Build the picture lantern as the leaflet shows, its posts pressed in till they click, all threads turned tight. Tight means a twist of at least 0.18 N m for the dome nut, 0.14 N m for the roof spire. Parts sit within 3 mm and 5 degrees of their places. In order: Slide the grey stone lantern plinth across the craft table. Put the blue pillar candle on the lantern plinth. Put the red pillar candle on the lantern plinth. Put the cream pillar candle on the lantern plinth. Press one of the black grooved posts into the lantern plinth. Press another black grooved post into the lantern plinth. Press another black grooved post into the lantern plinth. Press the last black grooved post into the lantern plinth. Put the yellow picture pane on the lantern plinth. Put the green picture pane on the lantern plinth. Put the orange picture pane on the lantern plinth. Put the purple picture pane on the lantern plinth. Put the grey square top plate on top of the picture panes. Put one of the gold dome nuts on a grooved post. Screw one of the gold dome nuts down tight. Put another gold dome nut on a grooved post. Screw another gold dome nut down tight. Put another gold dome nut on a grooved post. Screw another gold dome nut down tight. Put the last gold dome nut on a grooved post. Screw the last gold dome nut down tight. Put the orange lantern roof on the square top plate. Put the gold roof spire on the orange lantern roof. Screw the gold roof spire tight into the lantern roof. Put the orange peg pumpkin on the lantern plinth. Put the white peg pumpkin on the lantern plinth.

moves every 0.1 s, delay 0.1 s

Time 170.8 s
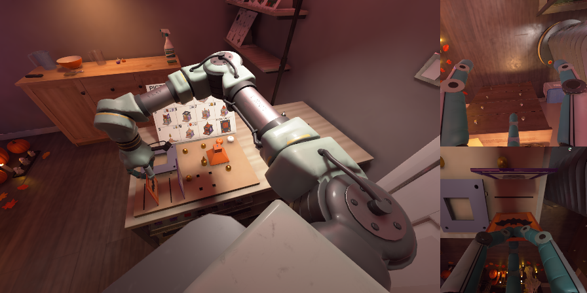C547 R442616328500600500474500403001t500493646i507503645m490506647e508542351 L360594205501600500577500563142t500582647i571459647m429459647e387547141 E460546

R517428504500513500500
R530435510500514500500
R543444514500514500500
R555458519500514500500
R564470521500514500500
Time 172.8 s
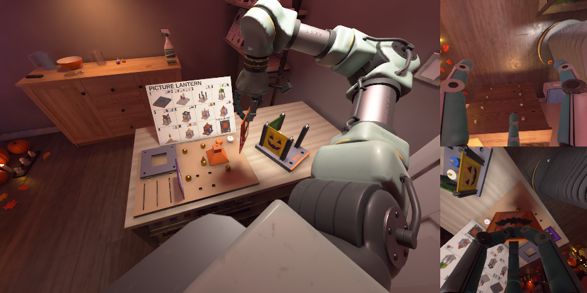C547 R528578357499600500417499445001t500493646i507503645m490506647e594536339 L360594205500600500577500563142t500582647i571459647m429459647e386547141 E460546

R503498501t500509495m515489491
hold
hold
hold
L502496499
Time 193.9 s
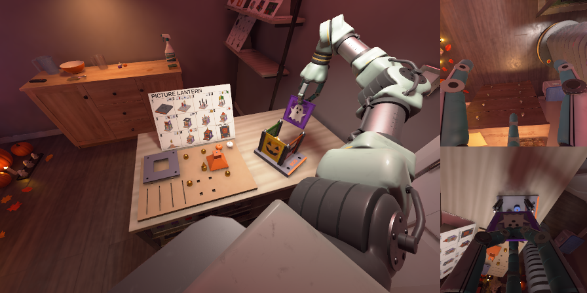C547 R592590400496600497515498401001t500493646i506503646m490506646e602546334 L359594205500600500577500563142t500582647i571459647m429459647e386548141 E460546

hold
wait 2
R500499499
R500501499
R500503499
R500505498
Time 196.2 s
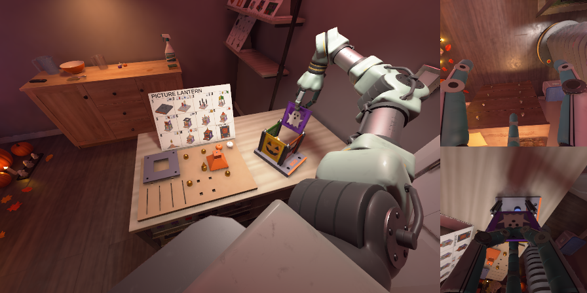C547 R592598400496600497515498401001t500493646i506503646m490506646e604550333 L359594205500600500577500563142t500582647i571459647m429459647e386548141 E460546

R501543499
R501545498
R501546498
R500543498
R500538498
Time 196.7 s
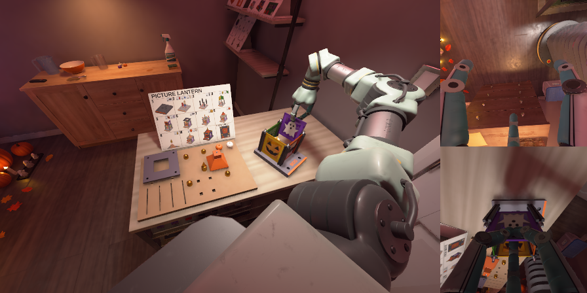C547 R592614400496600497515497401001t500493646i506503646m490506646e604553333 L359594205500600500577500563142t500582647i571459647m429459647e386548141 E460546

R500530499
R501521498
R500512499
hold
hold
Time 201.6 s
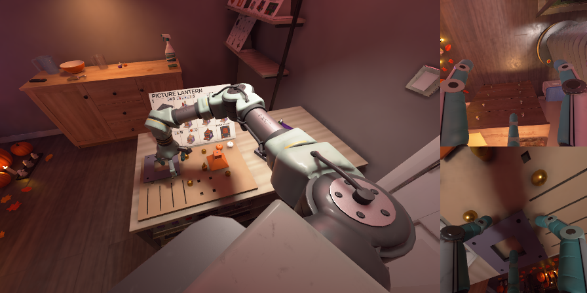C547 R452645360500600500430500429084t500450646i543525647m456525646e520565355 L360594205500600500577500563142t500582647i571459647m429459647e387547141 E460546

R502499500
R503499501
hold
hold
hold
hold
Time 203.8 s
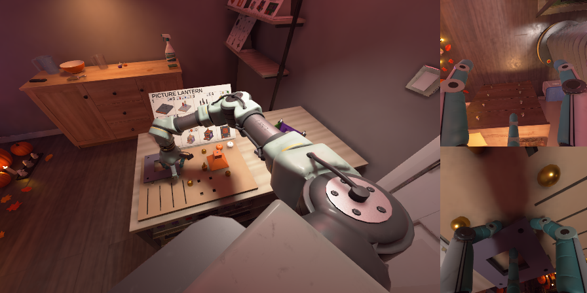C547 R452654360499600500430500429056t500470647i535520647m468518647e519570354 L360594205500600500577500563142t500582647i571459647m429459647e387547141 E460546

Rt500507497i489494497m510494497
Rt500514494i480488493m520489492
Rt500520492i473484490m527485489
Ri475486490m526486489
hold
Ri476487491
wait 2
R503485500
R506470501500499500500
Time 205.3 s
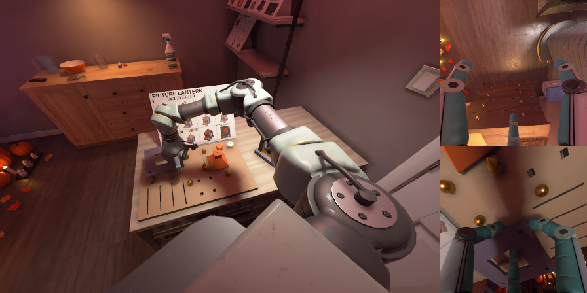C547 R460639362500600500432500426051t500472646i533518646m469518646e528561357 L360594205501600500577500563142t500582647i571459647m429459647e387547141 E460546

R573473516500494501500
R575477516499494500500
R576479516499495500500
R576479516499495500500
R576480516500495500500
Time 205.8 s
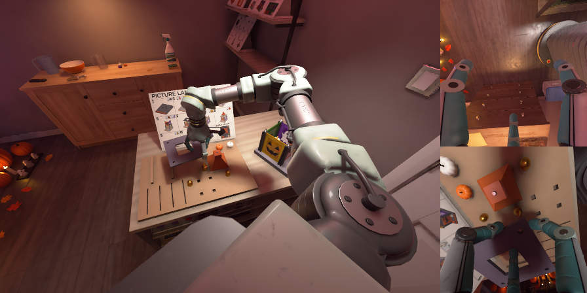C547 R487628367500600500438500421051t500472646i532518646m469518646e555553357 L360594205500600500577500563142t500582647i571459647m429459647e387547141 E460546

R576480516500494500500e566491480
R576480516500494500500i474490491m524485489e562492477
R576479516500494500500
R575480515500494500500
R576480515500494500500
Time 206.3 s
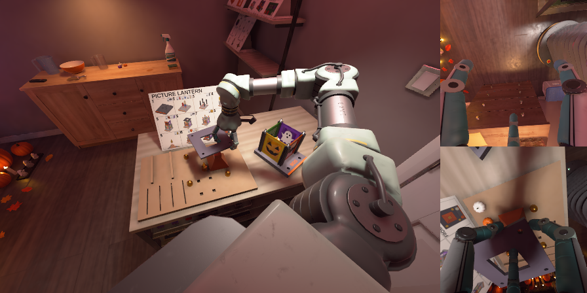C547 R516621373500600500444500417051t500472646i532519646m469518646e581550349 L360594205500600500577500563142t500582647i571459647m429459647e386547141 E460546

R575480515500495500500
R576480516500495500500
R575480515500495500500
R575480516500494500500
R575479515500494500500t500517493i476488491m526486489
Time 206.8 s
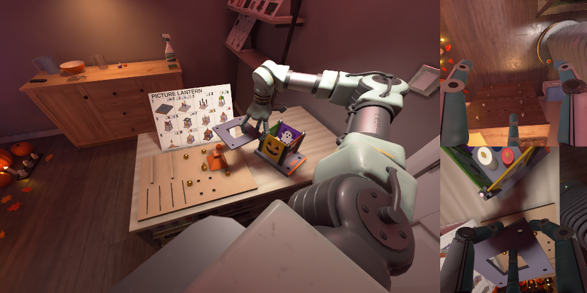C547 R545614379500600500451500413051t500472646i531519646m468517646e601552336 L360594205500600500577500563142t500582647i571459647m429459647e386547141 E460546

R575479516500494500500
R576480515500494500500
R576481516500494500500
R575485516501494500500
R573497515501494500500e508507489
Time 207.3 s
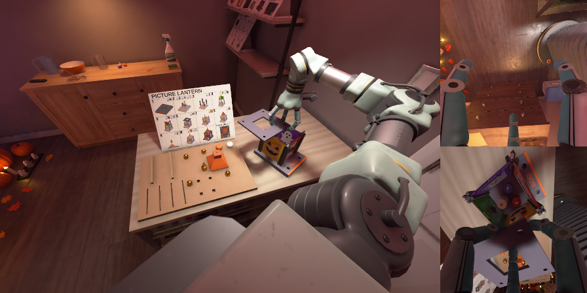C547 R574607385499600500458499409051t500472646i531519646m468518646e611556326 L359594205500600500577500563142t500582647i571459647m429459647e386548141 E460546

R567511513500495500500e507507491
R550525510500495499500e504507493
R532531506e501508497
R515524502e501505499
R505513500501499500500
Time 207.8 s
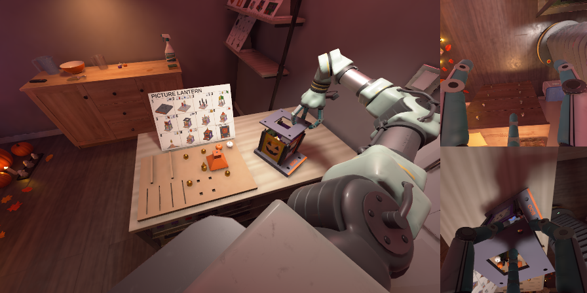C547 R597611390500600499464499407051t500472646i531519646m468518646e613559322 L359594205500600500578500563142t500582647i571459647m429459647e386548141 E460546

hold
Rm527487489
hold
hold
R501498499500500501500
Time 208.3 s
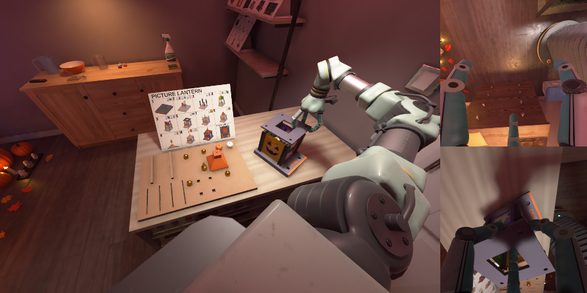C547 R598615391500600500465500406051t500472646i531519646m469518646e614560322 L359594205500600500577500563142t500582647i571459647m429459647e386548141 E460546

hold
R501502499500500502500
R502509499499501503500
R502512498499502504500
hold
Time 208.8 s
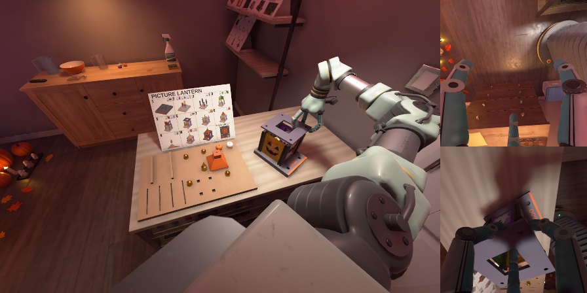C547 R599616391499600500465499406051t500472646i532519646m469518646e614560322 L359594205500600500577500563142t500582647i571459647m429459647e386548141 E460546

hold
hold
hold
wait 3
R499498498
hold
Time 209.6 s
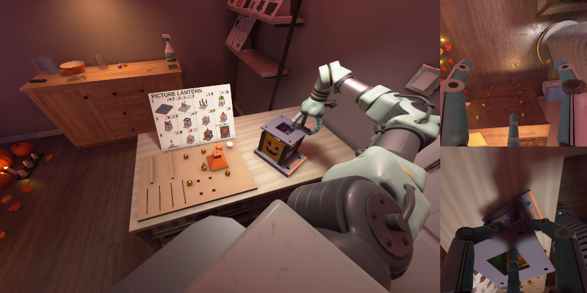C547 R599619390496600499463498407051t500472646i532519646m469518646e614560322 L359594205500600500577500563142t500582647i571459647m429459647e386548141 E460546

hold
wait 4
R500500498t499516494i476489492
R500502498
R500504498
R500505499
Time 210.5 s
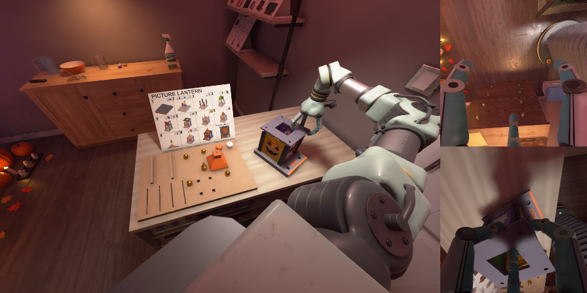C547 R599619390496600499463498407051t500472646i532519646m469518646e614561322 L359594205500600500577500563142t500582647i571459647m429459647e386548141 E460546

R500506499
R500506499
R500506499
R500506499
R500505499
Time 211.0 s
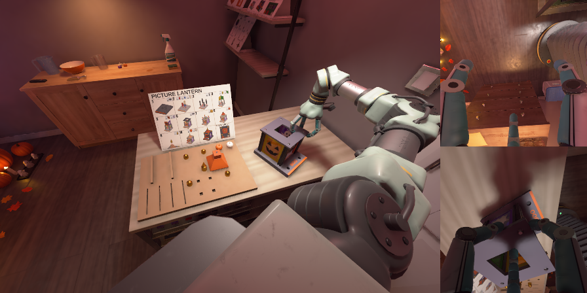C547 R599622390496600499463498407051t500472646i532519646m469518646e614561322 L359594205500600500577500563142t500582647i571459647m429459647e386548141 E460546

hold
R500501498
R500498499
hold
hold
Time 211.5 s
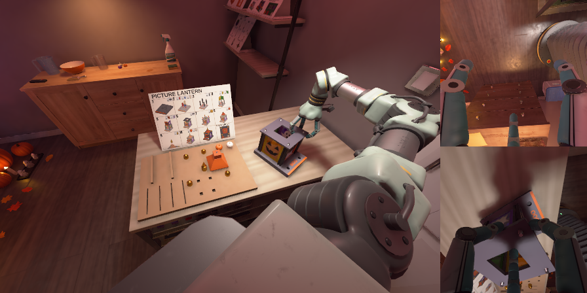C547 R599623391496600499463498407051t500472646i532519646m469518646e614561322 L359594205500600500577500563142t500582647i571459647m429459647e386548141 E460546

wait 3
R500499498500500500500t499508498i487495497m514493496
Rt500501500i499500500m501500500
R500498498t500499500i501501500m499501500
Rt500498500i502501500m498501500
Rt500496500i503502500m497502500
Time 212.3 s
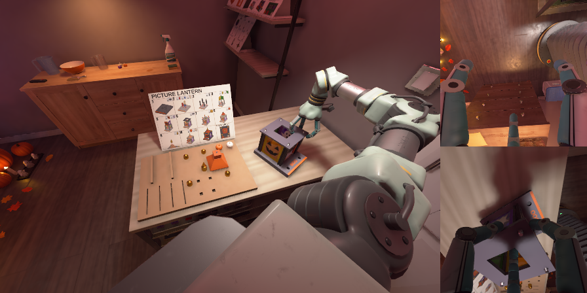C547 R598623390497600499463498407055t500471646i534520646m467519647e614561322 L359594205500600500577500563142t500582647i571459647m429459647e386548141 E460546

Rt500488500i507504500m494504500
Rt500480500i512507500m486508499
Rt500484500i509505500m489506500
Ri504502500m495503500
hold
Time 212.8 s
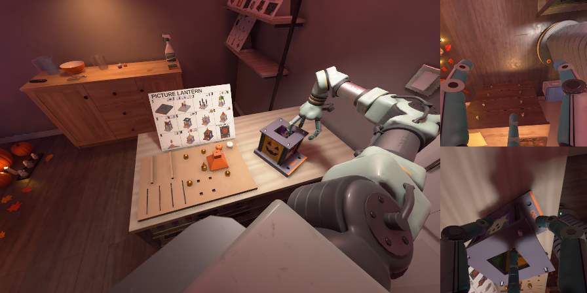C547 R598623390496600499463498407085t500452646i544526646m455526646e614561322 L359594205500600500577500563142t500582647i571459647m429459647e386548141 E460546

R501496499m502499500
R500485499
R498471499t500504500i497498500m503498500
R486457499501495500500t500512500i490494500m510494500
R471451498501491500500i490494500m510494500
R452460498501486500500t500512500i490494500m510494500
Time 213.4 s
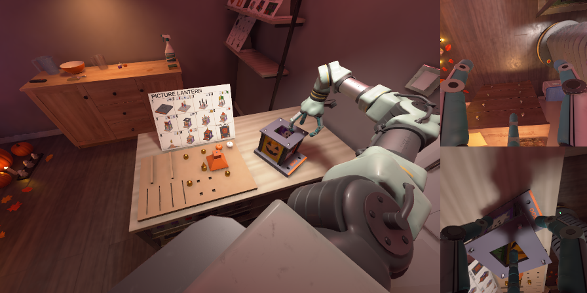C547 R598617390496600499464498407078t500455646i541524647m459524647e614560322 L359594205500600500577500563142t500582647i571459647m429459647e386548141 E460546

R437475498500484499500t500512500i490494500m510494500
R428492498500484499500t500511500i490494500m511494500
R425503498500484500500t500502499i497498499m504498499
R424509498500484500500t500508497i489493496m512493496
R424511497500484501500t500500501i499499500m501499500
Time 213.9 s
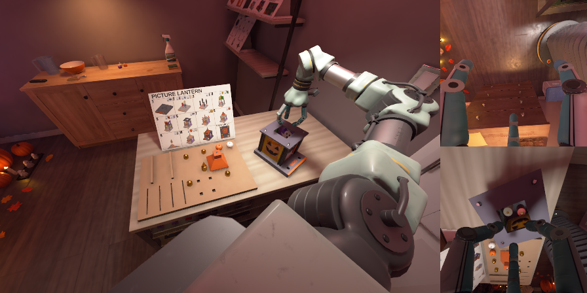C547 R575608391498600499483499402044t500472646i527516647m474515647e609555329 L359594205500600500577500563142t500582647i571459647m429459647e386548141 E460546

R424512497500484500500t500508498i491495497m509494497
R424512497500484500500t500499502i501501502m498501502e461486530
R424512497501484500500t500504499i495497499m505497499e456486532
R424512498501484501500t500509497i488493496m512494496
R424512498501484501500t500498501i502501501m498501501
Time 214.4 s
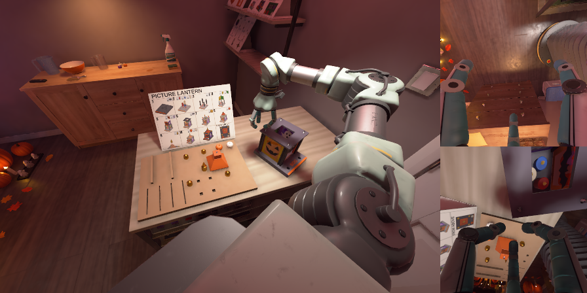C547 R546613390498600499504499400033t500475646i522513645m479512645e595550340 L360594205500600500577500563142t500582647i571459647m429459647e386548141 E460546

R425513498500483501500
R424513497500483500500
R424513497500484500500
R424514497501484500500
R426516498501484500500m499501500
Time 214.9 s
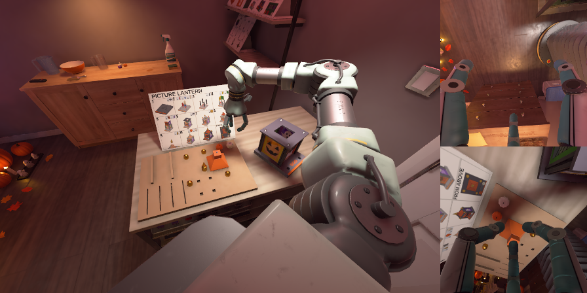C547 R516618390499600499526499404036t500474647i523513646m478513646e575548352 L360595205500600500577500563142t500582647i571459647m429459647e386547141 E460546

R430524498501484500500
R435534498501484500500
R447547498501484500500
R459557498501484500500
R475557499501486500500
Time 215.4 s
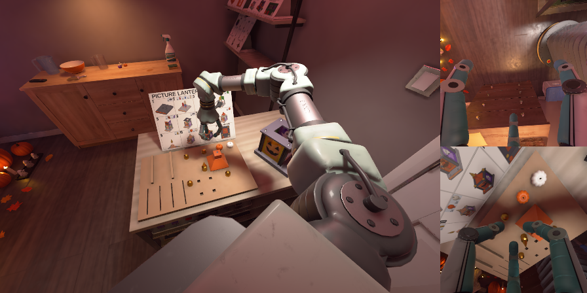C547 R490629390500600499546499411038t500473647i523513646m477514646e550553358 L360595205500600500577500563142t500582647i571459647m429459647e387547141 E460546

R487549499501489501500
R496532500
hold
hold
R501500499500500500500
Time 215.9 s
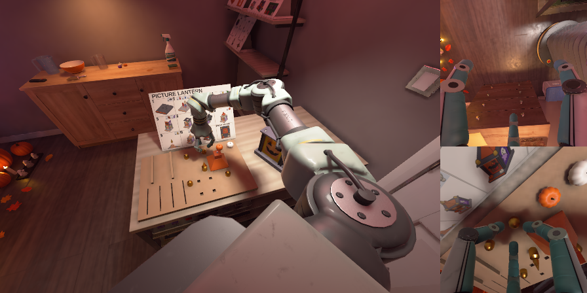C547 R483646390500600500558500419038t500473647i523513646m477514646e541563358 L360595205500600500577500563142t500582647i571459647m429459647e387547140 E460546

hold
hold
R501510499
R502520499t500505500i497498500m503498500
R502525499m504498500
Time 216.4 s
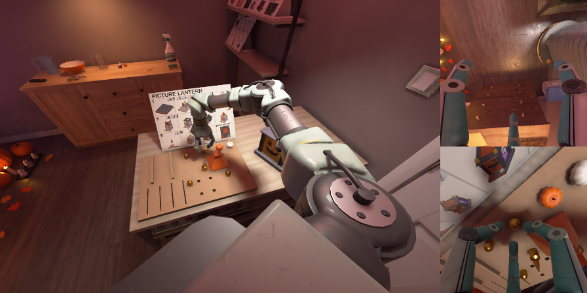C547 R483647390500600500558500419038t500473647i523513646m477514646e541564358 L360595205500600500577500563142t500582647i571459647m429459647e387547141 E460546

R502523499t500505500i496498500
R501514499t500505500i496498500m504498500
R501507499t500505500i496498500m504498500
R501502499t500505500i496498500m504498500
Rt500500499i501500500m504498500
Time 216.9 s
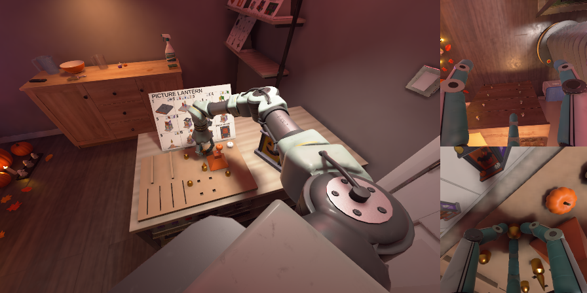C547 R483655390500600499558500419026t500481647i519511646m482511646e539568357 L360595205500600500577500563142t500582647i571459647m429459647e387547141 E460546

Rm504497500
Rt500504498i496497498m503498498
Rt500510497i489494496m508495496
Rt500512496i486492494m510494494
R501499500
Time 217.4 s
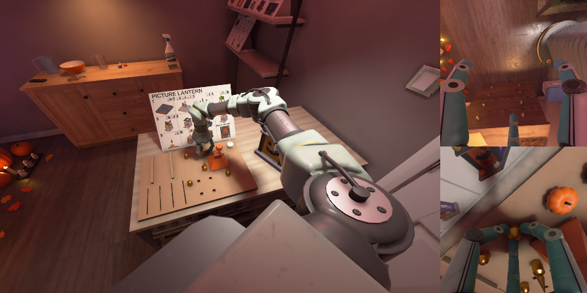C547 R483655390500600499558500419021t500483646i518510646m485509646e539569357 L360595205500600500577500563142t500582647i571459647m429459647e387547141 E460546

Rm511494494
hold
hold
Ri487492493m511494494
Rt500510495
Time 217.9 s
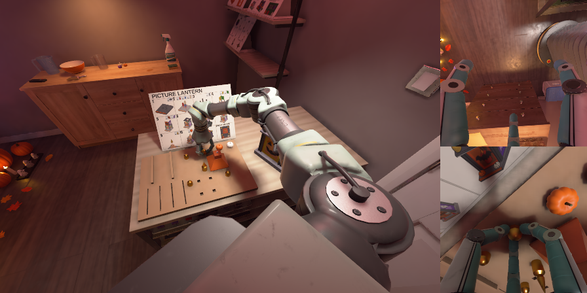C547 R483656390500600499558500419020t500484646i517511646m485509646e539569357 L360595205500600500577500563142t500582647i571459647m429459647e387547141 E460546

R502499500m512494494
Ri486491493
Rm512493494
Rt500511495
Ri485491492m513493493
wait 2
R503486499500499500500t500512495i484490492m514493493
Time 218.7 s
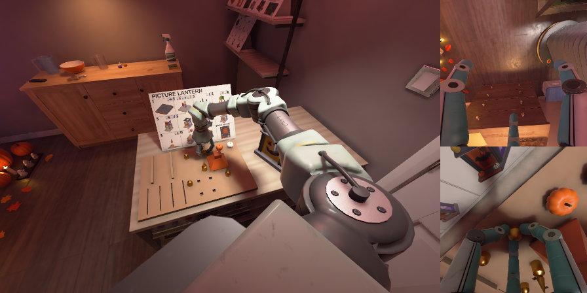C547 R483656390500600499558500419019t500484646i517511646m485509646e539569357 L360595205500600500577500563142t500582647i571459647m429459647e387547141 E460546

R506472499500498500500t500512494i484490491
R515455500500495500500m514492492
R526445500500492500500
R540445499500490500500
R551449499500490500500e550466497 Le498504502
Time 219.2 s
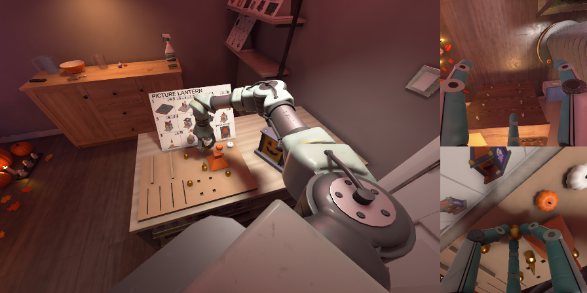C547 R486645390500600500561500421019t500485646i517511646m485509645e545562358 L360595205501600500577500563142t500582647i571459647m429459647e387547140 E460546

R560457498499490500500
R566464498499490500500
R569468498499489500500
R569470499500489500500m514493493
R569471499500489500500
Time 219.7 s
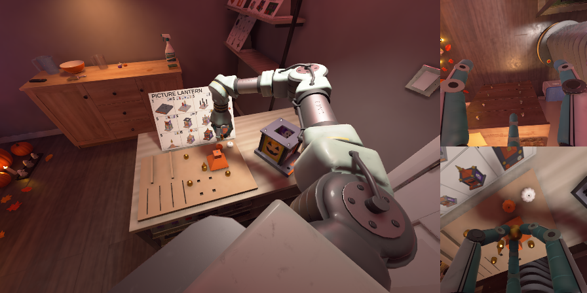C547 R508628390500600500572500430019t500485646i517511646m485509645e567551355 L360594205500600500577500563142t500582647i571459647m429459647e387547141 E460546

R569472498500490500500
R570472498499490500500
R570472498499490499500
R570471499500489499500
R569472498500489499500
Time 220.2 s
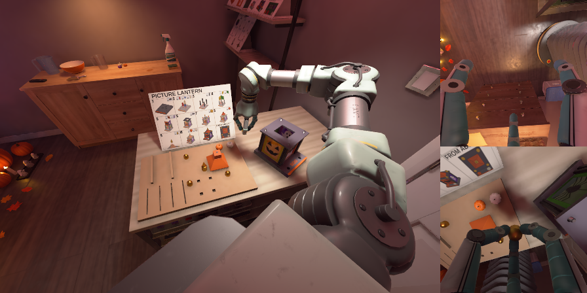C547 R535618389499600500581500441019t500485646i517511646m486509646e589549345 L360594205500600500577500563142t500582647i571459647m429459647e386547141 E460546

R569472498500489500500
R569472498500489500500
R569471498500489500500
R569471498500490499500
R569472498499490499500
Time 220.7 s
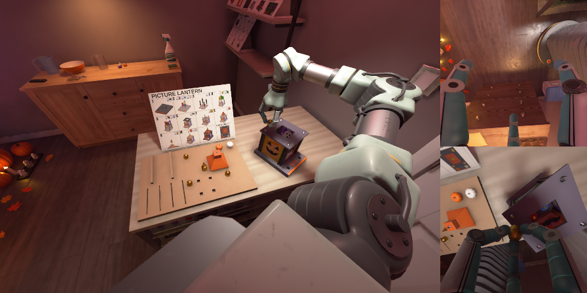C547 R561607389499600500588501453019t500485646i517511646m486509646e604553333 L360594205500600500577500563142t500582647i571459647m429459647e386548141 E460546

R569473499499490499500
R570480499500489499500
R570490499500489499500t499512494i483490491m514494493
R562512498500489499500
R551532498500490499500
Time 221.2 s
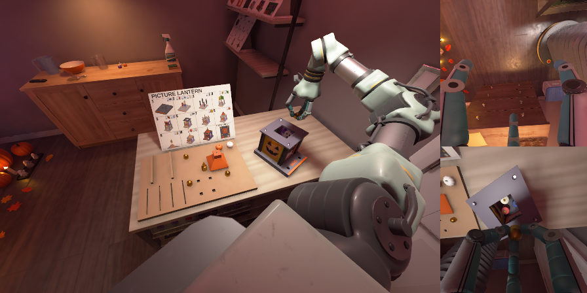C547 R588599388500600500594500466019t500485646i517511646m486509646e612558325 L359594205500600500577500563142t500582647i571459647m429459647e386548141 E460546

R533543498500491499500
R518541499500493500500
R507528499
hold
hold
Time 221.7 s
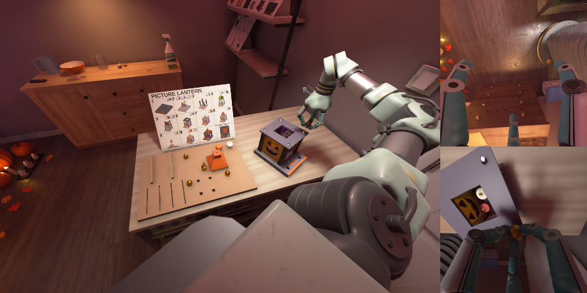C547 R601612388500600499597500477019t500485646i517511646m486509646e615561320 L359594205500600500577500563142t500582647i571459647m429459647e385548141 E460546

hold
hold
hold
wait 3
Rt499512494i482491490
hold
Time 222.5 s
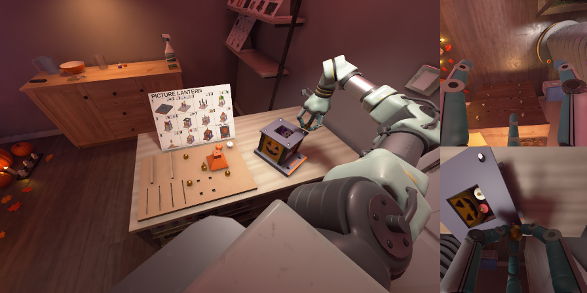C547 R601613388500600499597500478019t500485646i517511646m486509646e615562320 L359594205500600500577500563142t500582647i571459647m429459647e386548141 E460546

hold
R499505498504500502500e504510492
R499511497507500504500e507516488
R499511497507500505500
hold
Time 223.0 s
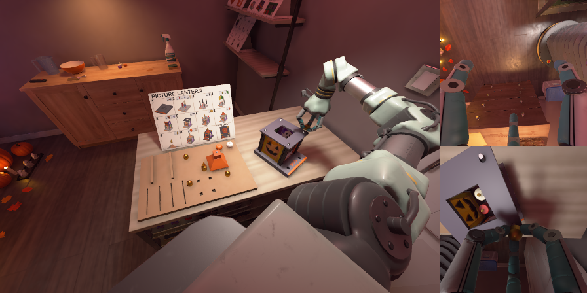C547 R601615387499600502597502478019t500485646i516512646m485510646e616564318 L359594205500600500577500563142t500582647i571459647m429459647e386548141 E460546

hold
hold
hold
hold
R500499499
